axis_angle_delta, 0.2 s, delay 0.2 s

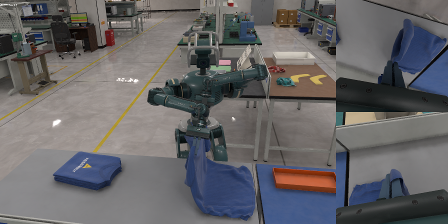R 658 -258 1137, 53 -35 -77, -41 -90 13, 3. L 307 -99 1141, 30 -26 -92, 40 91 -13, 2. Base. Camera 1774 -608 1875, -89 18 -41, 22 97 -4

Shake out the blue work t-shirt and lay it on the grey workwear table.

right position: 0.9 3.5 0.1; rotation: -0.40 -0.33 0.85 0.7; gripper: 0.0
left position: 0.7 3.3 0.1; rotation: 0.13 -0.08 0.99 0.4; gripper: 0.0
base: -0.7 -3.0 -0.4
